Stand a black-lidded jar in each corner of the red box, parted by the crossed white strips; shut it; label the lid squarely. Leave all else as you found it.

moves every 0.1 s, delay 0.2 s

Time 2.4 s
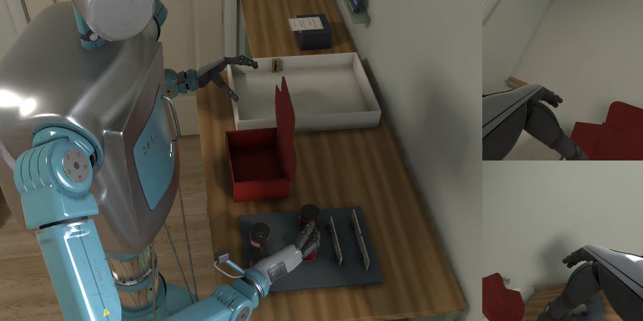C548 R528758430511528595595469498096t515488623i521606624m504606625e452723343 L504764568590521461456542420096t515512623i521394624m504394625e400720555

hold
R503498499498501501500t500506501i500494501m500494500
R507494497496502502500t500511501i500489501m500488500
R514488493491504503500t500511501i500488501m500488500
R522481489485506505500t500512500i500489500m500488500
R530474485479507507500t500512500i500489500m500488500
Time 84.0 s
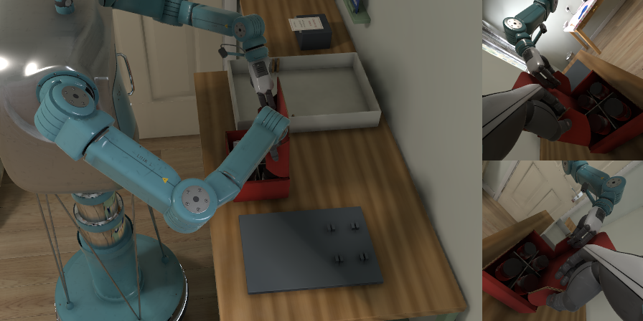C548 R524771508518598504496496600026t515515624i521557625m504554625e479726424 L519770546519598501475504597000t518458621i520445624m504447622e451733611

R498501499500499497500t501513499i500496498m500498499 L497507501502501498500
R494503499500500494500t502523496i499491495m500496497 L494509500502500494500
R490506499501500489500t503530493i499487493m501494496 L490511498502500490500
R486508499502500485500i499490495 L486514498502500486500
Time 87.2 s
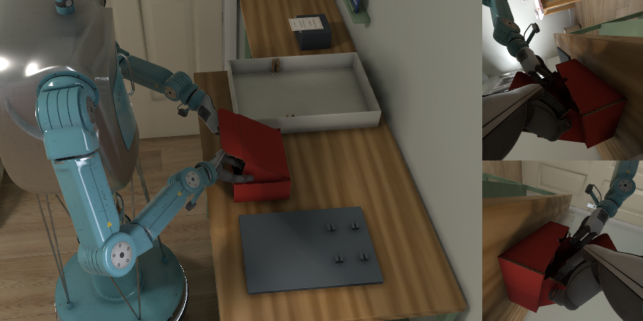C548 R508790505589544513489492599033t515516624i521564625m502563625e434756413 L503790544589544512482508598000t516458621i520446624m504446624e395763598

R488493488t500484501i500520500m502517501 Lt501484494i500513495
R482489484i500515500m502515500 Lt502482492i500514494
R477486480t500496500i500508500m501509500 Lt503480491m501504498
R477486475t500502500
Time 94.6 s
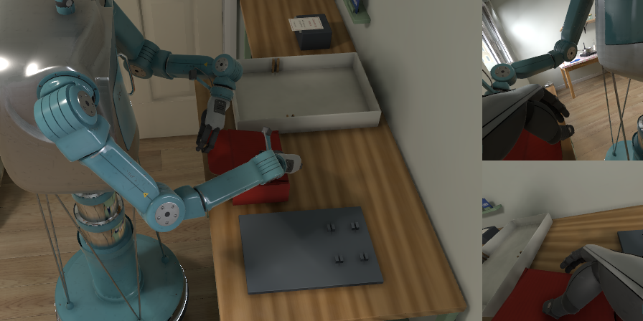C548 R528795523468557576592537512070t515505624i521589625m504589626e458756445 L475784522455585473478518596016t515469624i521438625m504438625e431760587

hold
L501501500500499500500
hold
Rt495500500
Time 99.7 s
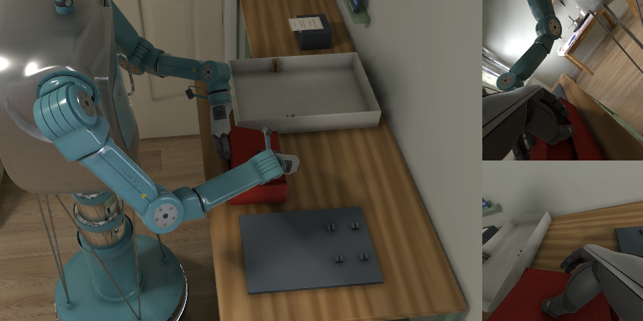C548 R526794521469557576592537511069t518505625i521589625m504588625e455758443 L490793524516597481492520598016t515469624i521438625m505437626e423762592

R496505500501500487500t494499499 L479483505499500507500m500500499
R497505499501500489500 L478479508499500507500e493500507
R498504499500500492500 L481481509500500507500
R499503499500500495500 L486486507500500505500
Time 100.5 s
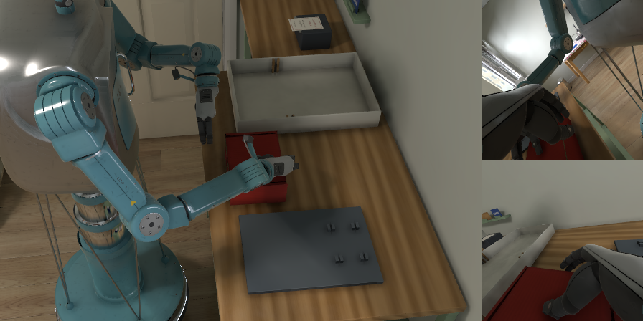C548 R525796522481560578598516511070t515504624i521589625m504589625e449761441 L477781527503598480489520597016t515469624i521438625m504438625e420761597

hold
R500500500t497502500i500497500m500497500
R501496499t499508500i500492500m500492500
R504487496t500511500i500488500m500488500
R507478492t501511500i500488500m500488500 L500499500
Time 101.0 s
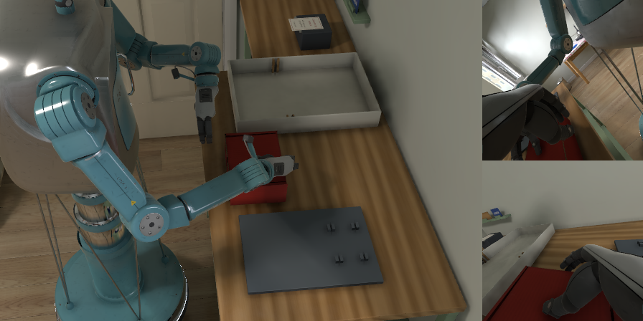C548 R525796521481560577598516511065t514506625i521585625m504586625e449761441 L477781528503598480489520597016t515469624i521438625m504438625e420761597

R508473488t501510500i500488500m500488500
R507473486t500510500i500488500m500488500
R505478488t500510500i500489500m500488500
R503485492t500510500i500494500m500495500
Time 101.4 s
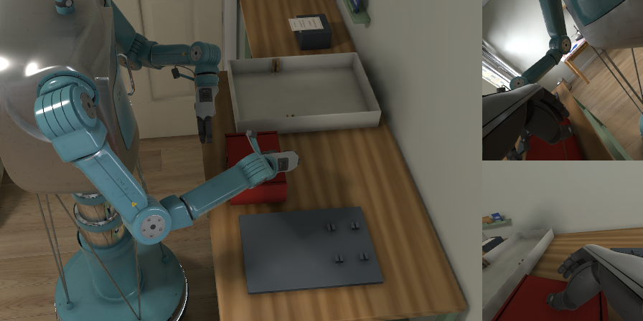C548 R528786517482561577598515511035t515520625i521570626m504570625e451759438 L477781527503598480489520597016t515469624i521438625m504438625e420761597

R501493496t500501500
Rt501507498i500493498m500496499
Rt500502500i500498500m500498500
Rt500505499i500498499m500499499
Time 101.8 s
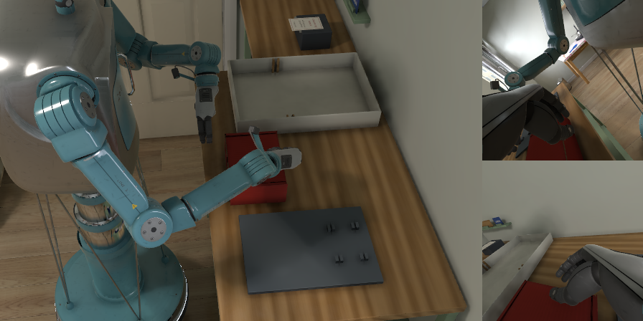C548 R529782515482561577598515511021t515527624i521562625m504564625e452758436 L477781528503598480489520597016t515469624i521438625m504438625e420761597

Rt501511497i500494498m500497498
Rt499500500i500501500m500499500 B500503498
Rt500503499i500498500m500498500 B502513491
Rt499496502i500505502m500502502 B504526480
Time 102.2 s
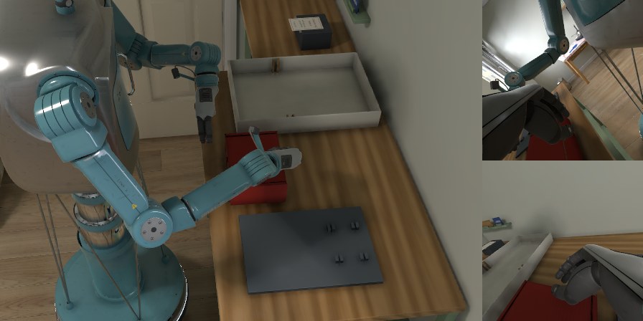C548 R529782515482561577598515511009t516536623i521557624m504561624e452758436 L477781528503598480489520597016t515469624i521438625m504438625e420761597

Rm500502501 B507540471
B509550464
Ri500501500 B510557459
B511559456
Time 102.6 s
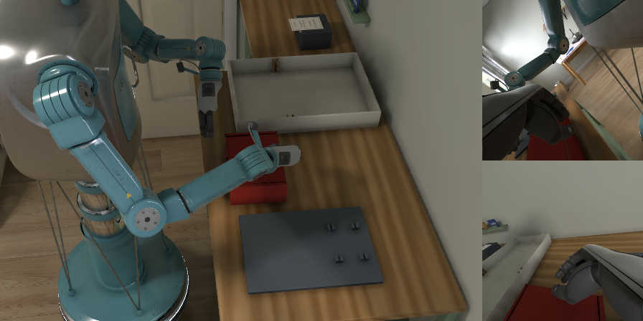C548 R529782520488561579599515503016t515532624i521562626m504562626e447758448 L479781537501598480497520598016t515469624i521438625m504437625e428761611

B511558457
B510553461
B508545467
B506533475
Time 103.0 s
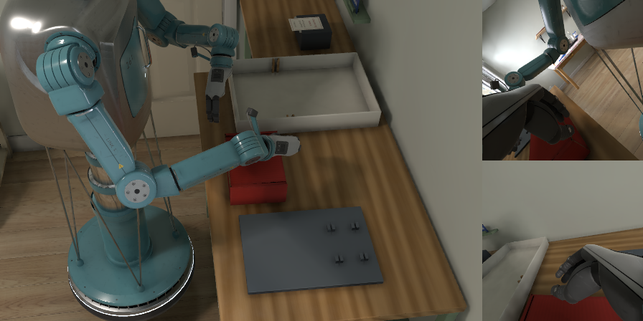C548 R532782529498561579598515490016t515531625i521562625m504563626e440758467 L484781552498598480509520597016t515469624i521438625m504437625e442761631

B503520485
hold
hold
L501500504500498499500t500502500i500498500m500498500 B500500500
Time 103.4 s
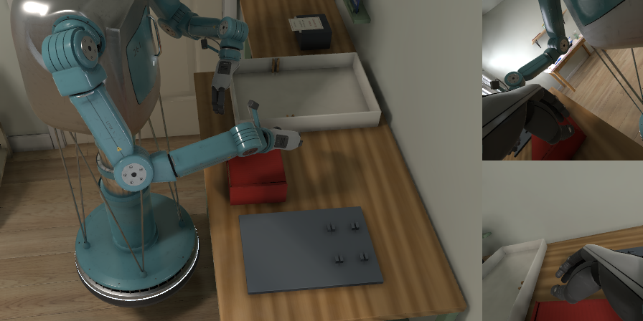C548 R533782532502561579598515485016t515531625i521562625m504563626e438758476 L486781558497598480514520597016t515469624i521438625m504437625e448761639

L505500513499495499500t500508500i500492500m500493500
L510501526497490498500t500513500i500487500m500487500
L512501535496487497500t500512500i500489500
L515501543495483495500t500507500m500493500
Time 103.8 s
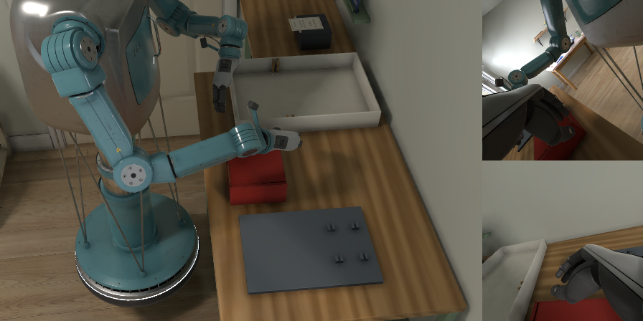C548 R533782532502561579598515485016t515531625i521562625m504563626e438758475 L489781563500598478507522597030t515476624i521430625m504430625e445761644

L518501550495480494500
L519502553495479494500
L519502553495479495500
L519502552495479495500
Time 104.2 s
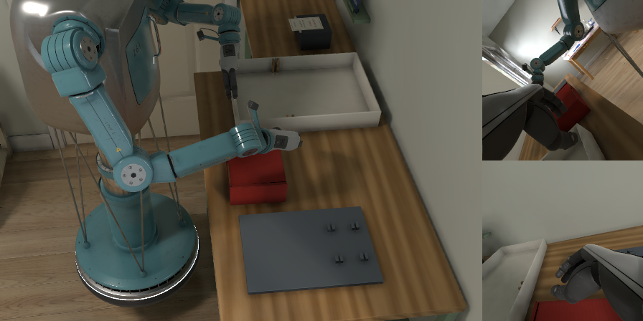C548 R533782532502561579598515485016t515531625i521562625m504563626e438758475 L496781582514595473483529594044t515483624i521424625m504424625e430758657

L519502552495479494500
L519502552495479494500
L519502552495479494500
L519502552495479495500
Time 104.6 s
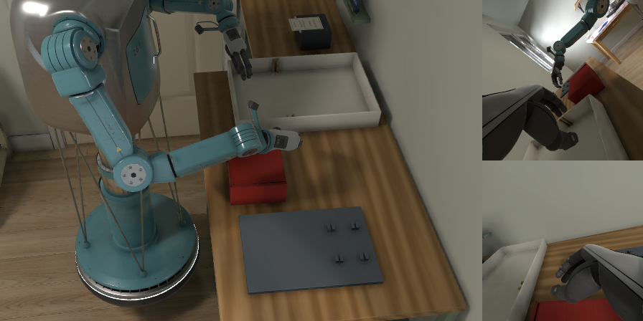C548 R533782532502561579598515485016t515531625i521562625m504563626e438758475 L504782604530591472459539583044t515483624i521424625m504424625e416754663

L519502552495479495500
L519502551494479494500
L519503551495479494500
L519502551495479494500
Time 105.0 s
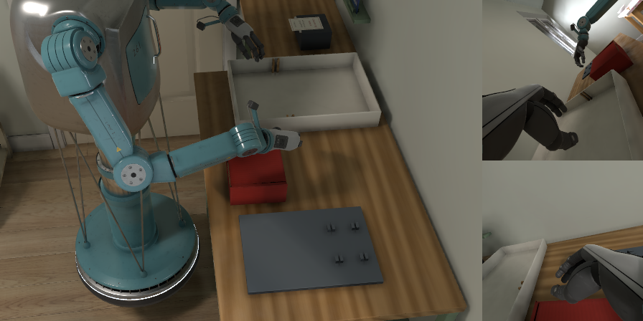C548 R533782532503561579598515485016t515531625i521562625m504563626e438758475 L512782626545586476441549564044t515483624i521424625m504423625e408754661

L519502551495479495500
L520502551495479495500
L520502550495479494500
L520502550495479494500
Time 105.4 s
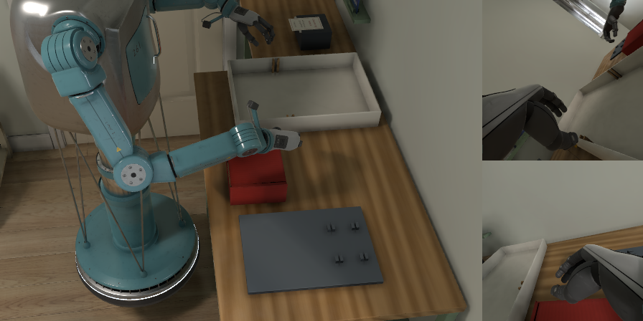C548 R533782532503561579598515485016t515531625i521562625m504563626e438758475 L520783648557581485429557541044t515483624i521424625m504423625e407756657

L520502550495479495500
L520501550495478495500
L520501550495479494500
L518501545495481495500
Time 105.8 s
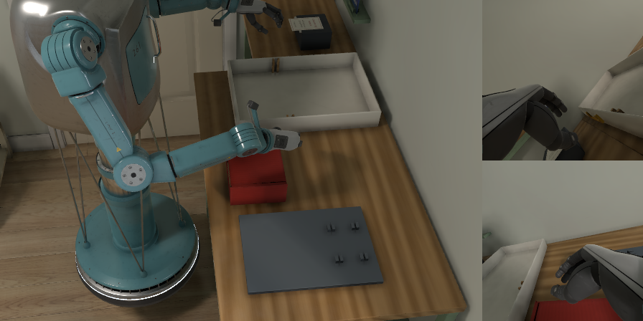C548 R533782532503561579598515485016t515531625i521562625m504563626e438758476 L528783669566575498426565514044t515483624i521424625m504423625e412760653

L516502539496483496500
L511501527497488497500
L507501517498492498500
L503500508
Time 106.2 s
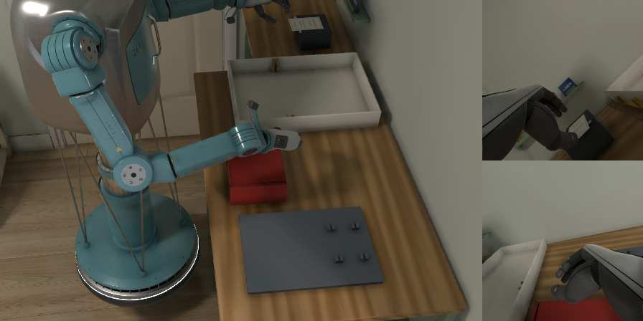C548 R533782532503561579598515485016t515531625i521562625m504563626e438758476 L535784686570571509429570492044t515483624i521424625m504423625e420761651

hold
hold
L500500500
hold
hold
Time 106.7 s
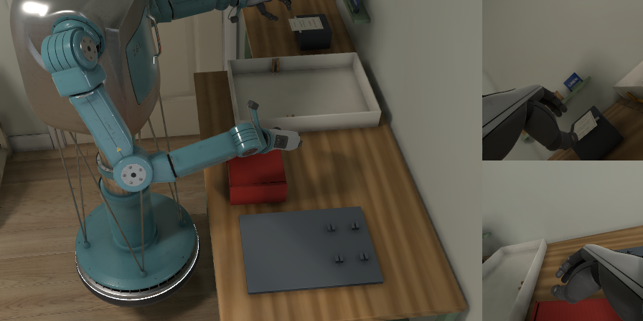C548 R533782532503561579598515485016t515531625i521562625m504563626e438758476 L536784688570571510430571489044t515483624i521424625m504423625e421761651

Le499498504
Le494492516
L500500500e490486526
L500500500e491484527
Le495486522
Le497489515
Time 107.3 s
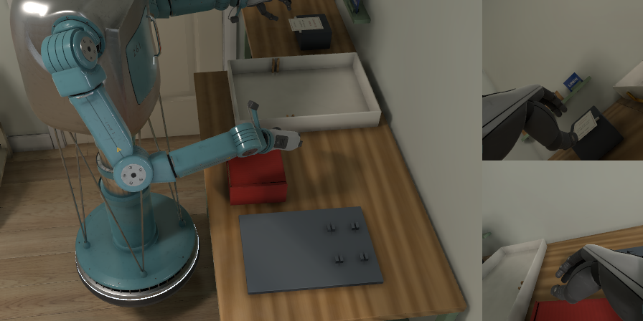C548 R533782532502561579598515485016t515531625i521562625m504563626e438758476 L536784688570571511430571489044t515483624i521424625m504423625e418757659

Le498492510
Le499494507
L500501500t500498500i500502500m500502500e500496505
L502503501t500495500i500505500m500505500e503501500
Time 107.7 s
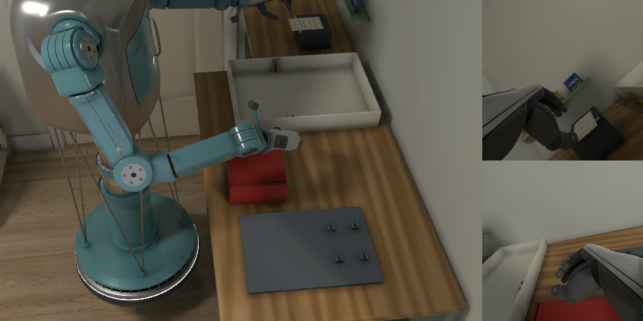C548 R533782532503561579598515485016t515531625i521562625m504563626e438758476 L536784688570571510430571489044t515483624i521424625m504423625e417753664

L504507501e507505494
L509513502t500496500i500504500m500505500e514511487
L513519503t500497500i500504500m500505500e521513481
L515522503t500497500i500504500m500505500e526513479
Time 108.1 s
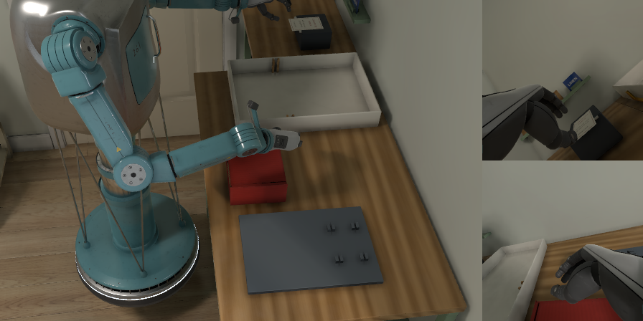C548 R533782532503561579598515485016t515531625i521562625m504563626e438758476 L537786688570571510430571490035t515478624i521429625m504428625e420755662

L516521502t500497500i500504500m500505500e528509481
L517516502t500497500i500504500m500505500
L517510502t500496500i500504500m500505500
L514505502t500496500i500504500m500505500
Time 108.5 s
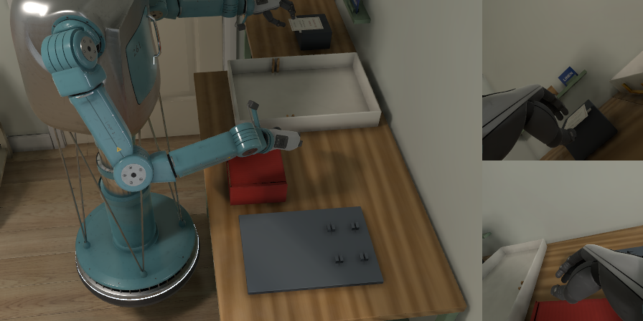C548 R533782532503561579598515485016t515531625i521562625m504563626e438758476 L543794689570571510430571490026t515475624i521433625m504434625e432759655

L509503501t500496500i500504500m500505500
L505501501t500496500i500505500m500505500
Lt500496500i500505500m500505500
Lt500496500i500505500m500505500
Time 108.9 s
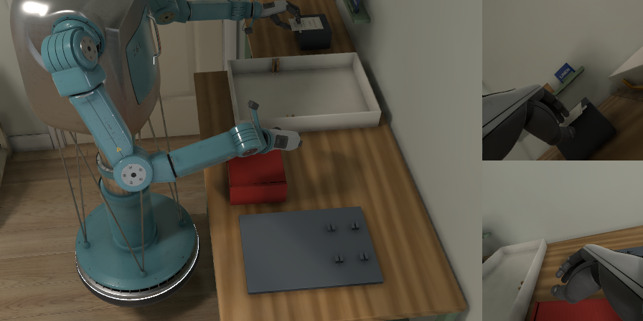C548 R533782532503561579598515485016t515531625i521562625m504563626e438758476 L548796690570571510430571490016t515471624i521438625m504441625e438759654

Lt500496500i500505500m500500499
Lt500495500i500505500m500500499
Lt500495500m500500499
Lt500497499i500503499m500502500
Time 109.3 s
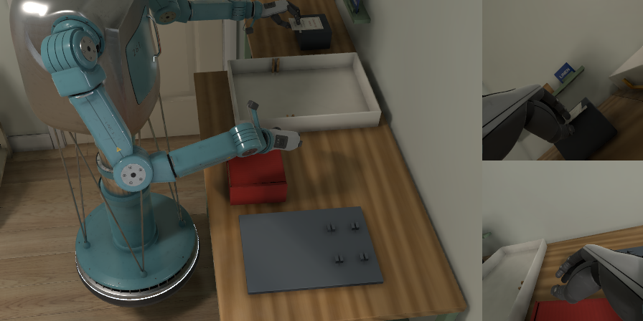C548 R533782532503561579598515485016t515531625i521562625m504563626e438758476 L548796690570571510430571490009t515467624i521444626m504443625e437759654

Lt500494498i500505498m500503500
L501501500m500503499
hold
L500500500i499505498
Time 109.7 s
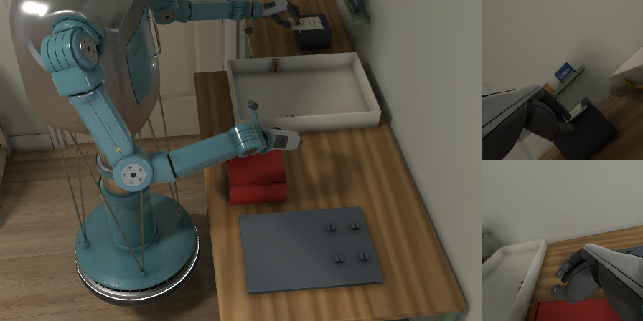C548 R533782532503561579598515485016t515531625i521562625m504563626e438758476 L548796690570571510430571490005t515465624i521445626m504444625e437759654

L499497500
L497491500t501495499i499507498m500503499
L495485500t501495499i500507498
L492477499t501494498m500503499
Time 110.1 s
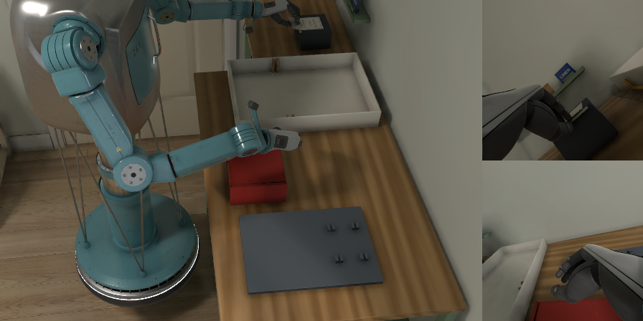C548 R533782532502561579598515485016t515531625i521562625m504563626e438758476 L548795690570571510430571490001t515462623i521447625m504445624e436758655

L490470499t501494498i500505498
L489466496m500503499
L488466492500501499500
L489469482500502499500
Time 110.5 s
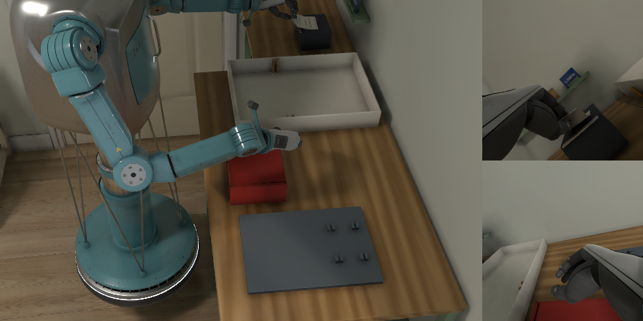C548 R533782532502561579598515485016t515531625i521562625m504563626e438758476 L545785690570571511430571489000t516461623i521449625m504447624e426752667

L491474472500503498500t500494498
R501500498499499499500 L493481459500504497500
R501499495497497499500 L494486450500504497500e492497502
R502498489494494497500 L495489444500504496500e496503497
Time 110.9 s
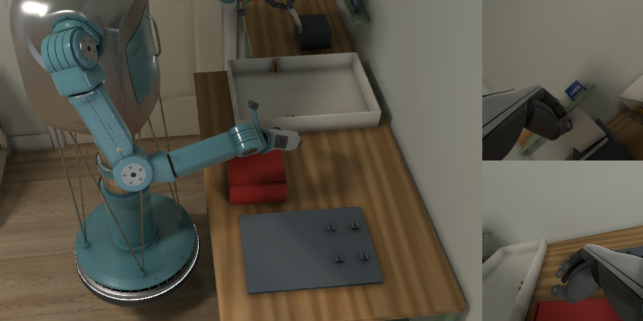C548 R533782532502561579598515485016t515531625i521562625m504563626e438758475 L541773681571569509431572491000t515461623i521450625m504448624e419744675

R503498484491491496500 L496490442500505495500e498510490
R503498480489489495500 L497493441500505494500e500518483
R504497477488488494500 L498494441500504494500e501521478
R504497476487487493500 L497495441500504494500
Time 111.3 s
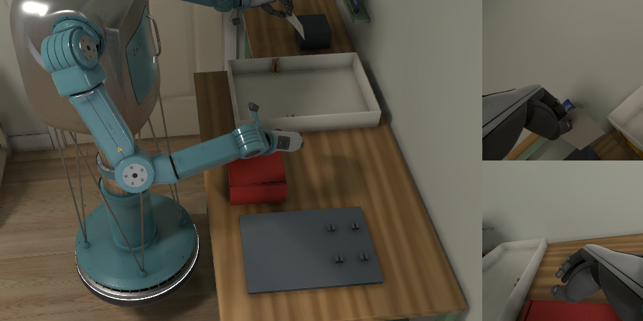C548 R533782527498568573599509494016t515531625i521562625m504563626e441754470 L539768658576565504435576496000t515461623i521450625m504448624e417747671

R504497476487486493500 L497495441501504494500
R503497476487486493500 L497498441501504494500
R503497477487486493500 L498499441500503494500e503523462
R503497477487486493500 L498499441499504494500
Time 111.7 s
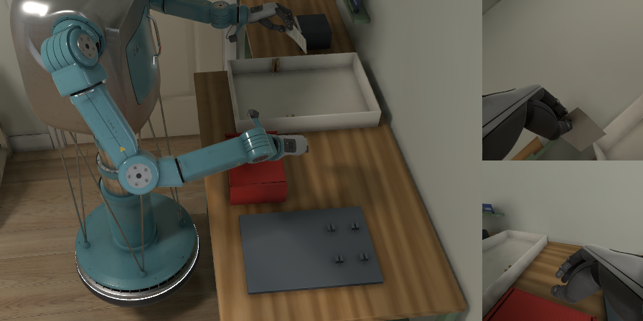C548 R535781517493580559599500512016t515531625i521562625m504563626e445749464 L538766633581558501442581499000t515461623i521450625m504448624e418757658

R504497477487487494500 L498500441499504495500
R503497477487487494500 L498501441499504495500e504515459
R503498477486486493500 L498502441499505496500
R503498476486486493500 L498502442499505497500
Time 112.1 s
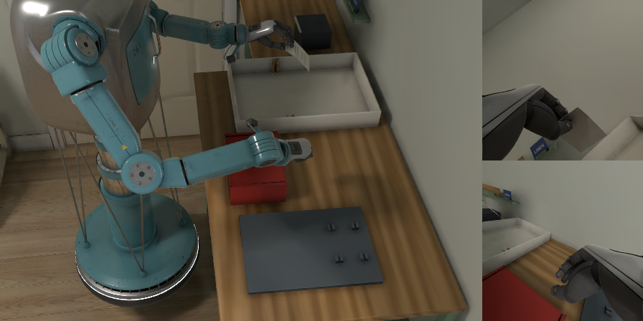C548 R536780505492592539594494534016t515531625i521562625m504563626e449743460 L538766605586551496449586502000t515461623i521450625m504448624e420765641

R503498477487487493500 L498502442499506497500m500503498e516505479
R502498477487487493500 L498502441498506498500e526501491
R502499477487487494500 L498503442498507499500e530500493
R503498479488487494500 L498503442497508500500e532498491
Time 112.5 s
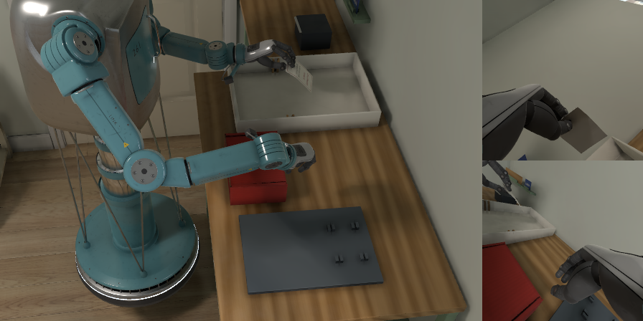C548 R538780496495597522586493550016t515531625i521562625m504563626e451739457 L538766584588547490453588504000t515461623i521450625m504448624e426767632

R502499481489489495500 L498504442497509501500e535496490
R502499486492492496500 L499503443497510503500e534495486
R501499492495495498500 L499503443498510504500e525496477
R500499497498498499500 L499503443498511505500e518497471
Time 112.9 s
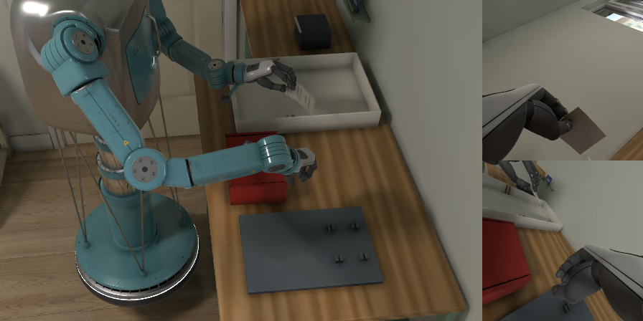C548 R539779487501600505576496565016t515531625i521562625m504563626e452736455 L537767559586547479453588505000t515461623i521449625m504448623e440766627

L498502442497512506500
L498502443497514507500
L499502443497514508500
L499502448498513508500e524488476
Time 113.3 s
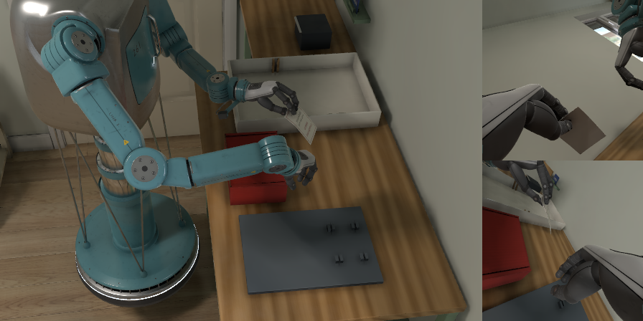C548 R539779485503600503574496568016t515531625i521562625m504563626e452735455 L537769532576552461447584511000t515461623i521449625m504448623e447764614

L499501455498512507500e530485484
L500501468499509505500e528485491
R500500500 L500501479499506504500e521488495
L500501490500503502500
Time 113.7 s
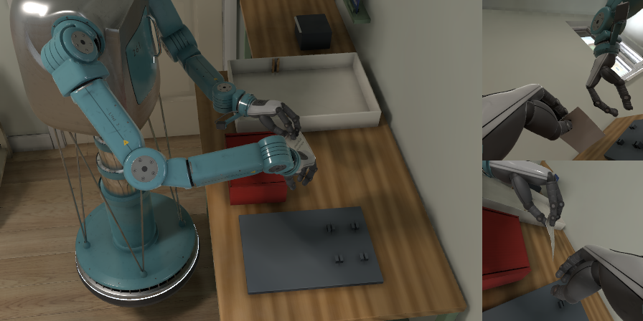C548 R539779485503600503574496568016t515531625i521562625m504563626e452735455 L536770513564558449442580518000t515461623i521449625m504448623e458759606

hold
L500500500500501500500
hold
hold
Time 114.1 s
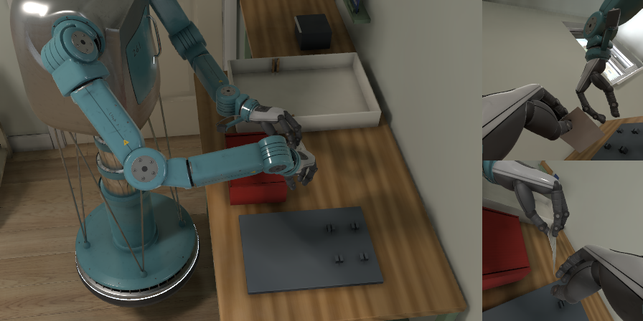C548 R539779485503600503574496568016t515531625i521562625m504563626e452735455 L536770510561559447441579519000t515461623i521449625m504448623e461757606

B499498502
B495493510
B489484522
B483474534
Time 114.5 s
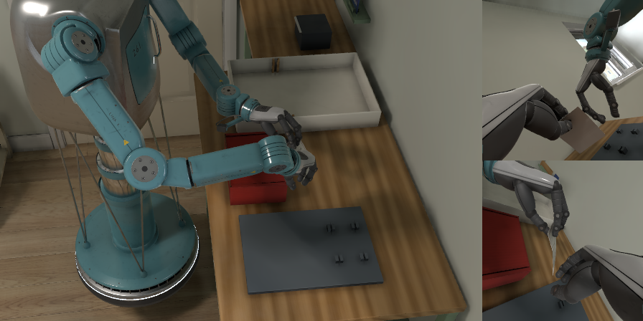C548 R539779486502600503573496568016t515531625i521562625m504563626e452735454 L536770510561559447441579519000t515461623i521449625m504448623e459757605

Lt500495499m501503499 B479464545
B475457555
B471451563
B469447568
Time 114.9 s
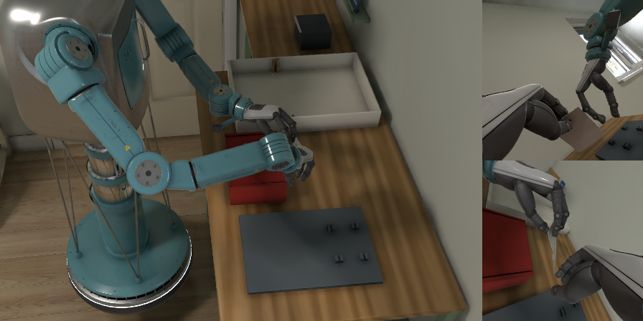C548 R538779490502600503565496576016t515531625i521562625m504563626e456735448 L532770514567558454439579512000t515461623i521450625m504448624e443757599

B468444571
B467443573
B467443573
B469445570
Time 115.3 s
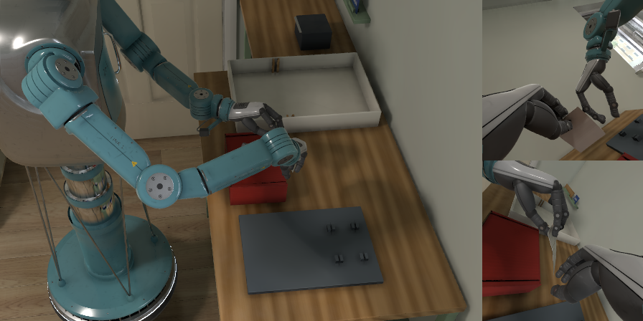C548 R534779497502600503548496588016t515531625i521562625m504563626e462735439 L523770519575558469438579499000t515461624i521450625m505449624e418757583

B471449565
B474455559
B477462550
B481470540
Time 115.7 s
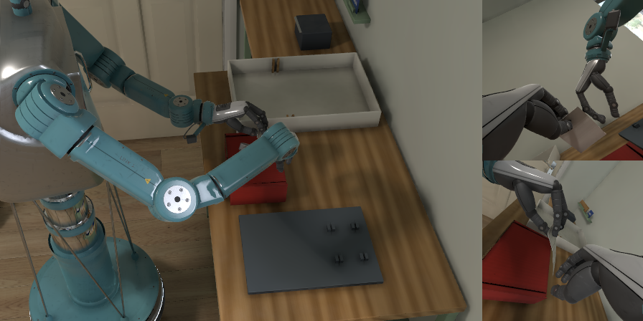C548 R529779503501600504529496596016t515531625i521562625m504563626e471735431 L514770522580559485440579487000t515461624i521450625m505449624e399757564

B486478528
Lt500494498m500504498 B493488516
hold
hold
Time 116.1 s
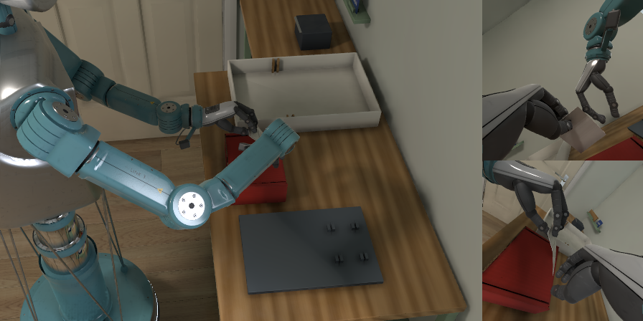C548 R526779505500600504518496598016t515531625i521562625m504563626e475735429 L509770523581558494442579480000t515461624i521450625m505449624e391757554

L500500501
hold
hold
hold
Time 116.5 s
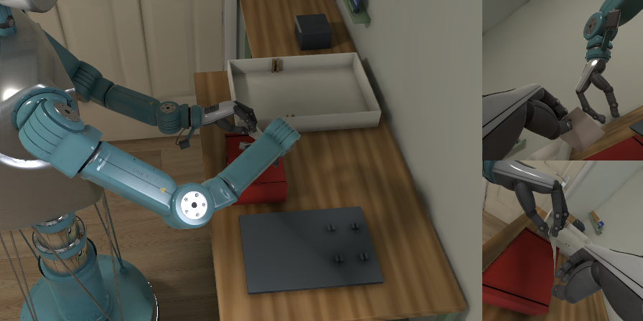C548 R526779506500600504518496598016t515531625i521562625m504563626e475735429 L509770524581559494442579480000t515461624i521449625m505449624e391757555

hold
L500503499502500500500
R500500500 L501508498505500500500e504497502
R500501502 L501514497508500500500e508494504
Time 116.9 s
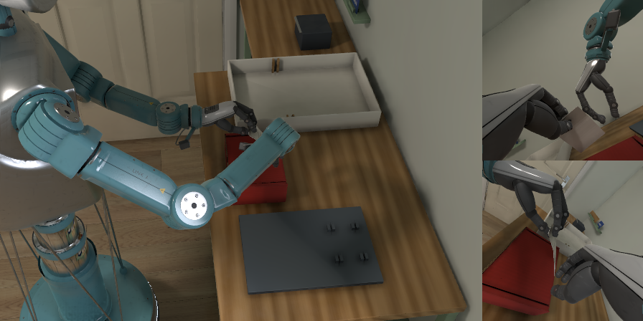C548 R526779506500600504518496598016t515531625i521562625m504563626e475735429 L509770524581559494442579480000t515461624i521449625m505449624e391757554

R499503506500499500500 L501519497510500501500e510493504
R498505511500497500500 L498520497509500503500e507495504
R497507515500496500500 L494520497506500504500e502499502
R497507518500496500500 L492518499502500506500e497502501
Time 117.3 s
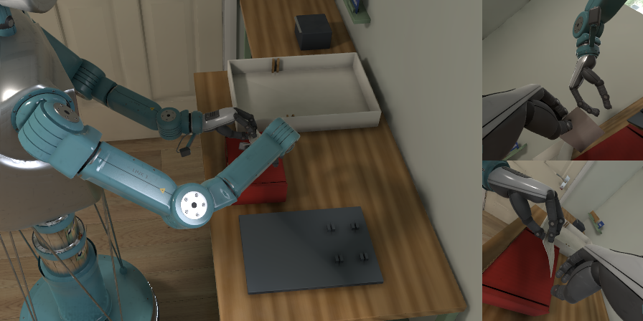C548 R526780507500600504517496598016t515531625i521562625m504563626e475736431 L510776523580560501441580489000t515461624i521449625m505449624e394755556

R497508519500496500500 L492517499500500509500e495503501
R498508519500495500500 L493514499499500511500e497501502
R497509519500495500500 L495513499499500511500
R497509518500496499500 L497509500499500508500
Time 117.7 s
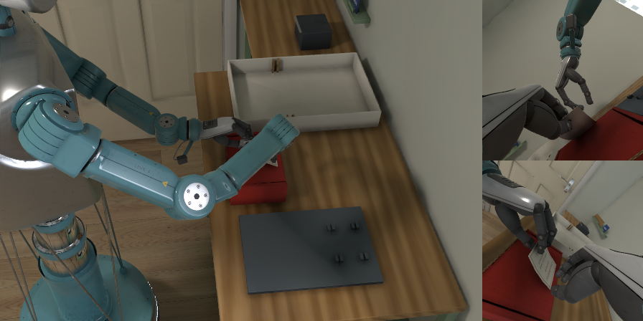C548 R525783515500600504511496599016t515531625i521562625m504563626e476736439 L506784522574567503433574492000t515461624i521449625m505449624e393756556

R497508517500496499500 L498506500500500506500
R498506513500497500500 L499503500
R499503509500498500500
R499501504
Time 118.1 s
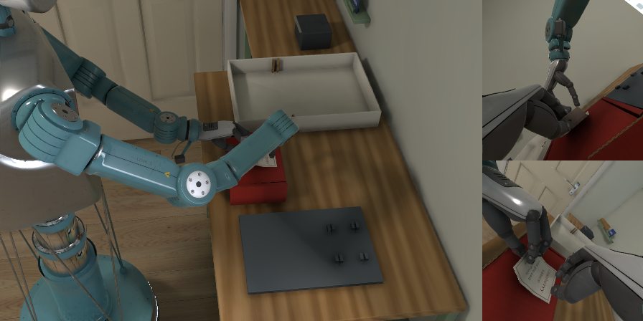C548 R523787522500600504504496600016t515531625i521562625m504563626e476735446 L505788522566575503425566491000t515461624i521449625m505449624e393755557

hold
hold
hold
L501501500
